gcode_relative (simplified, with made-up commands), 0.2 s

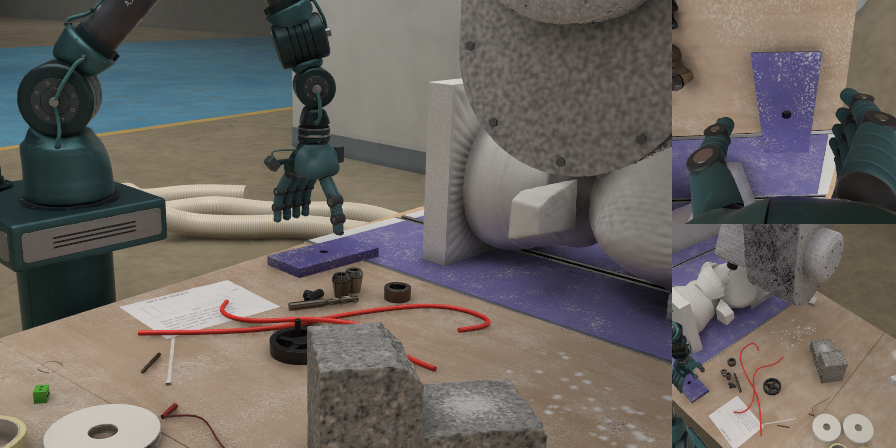R 382 -252 92, 0 0 -100, 3 100 0, 119, tips 0 -70 144, 35 68 147, 12 68 147, -12 68 147, -35 68 147. Camera -614 -1377 512, 66 70 -28, 73 -68 1

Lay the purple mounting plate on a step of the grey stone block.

G91 G1 X8.8 Y1.6 Z-9.1 A0.0 B0.0 C0.0 S119.8
